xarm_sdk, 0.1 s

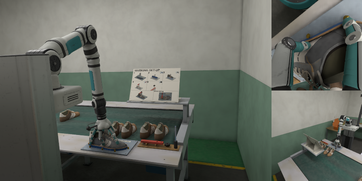R 480 -37 47, 4 -9 -100, 100 5 4, 52, tips 0 -36 145, 91 -30 144, 17 26 145, -21 27 145, -91 -30 144. Base. Camera -626 -634 578, 93 32 -17, 32 -95 -5
arm.set_servo_cartesian([480.4, -36.7, 47.1, 177.9, 5.2, 92.6])
arm.set_gripper_position(279)
arm.move_thumb(0.0, -36.5, 145.0)
arm.move_index(90.6, -29.6, 144.1)
arm.move_middle(17.2, 25.6, 145.0)
arm.move_ring(-21.4, 27.3, 144.9)
arm.move_little(-90.9, -30.0, 144.2)
base.move(0.0, 0.0, 0.0)

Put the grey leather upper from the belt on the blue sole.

arm.set_servo_cartesian([483.6, -36.3, 50.1, 177.8, 5.8, 92.8])
arm.set_gripper_position(196)
arm.move_thumb(1.0, -2.6, 125.1)
arm.move_index(89.5, -29.3, 145.0)
arm.move_middle(19.2, -1.5, 133.4)
arm.move_ring(-19.5, 4.2, 134.9)
arm.move_little(-89.0, -28.5, 144.9)
base.move(-0.1, 0.2, 0.0)
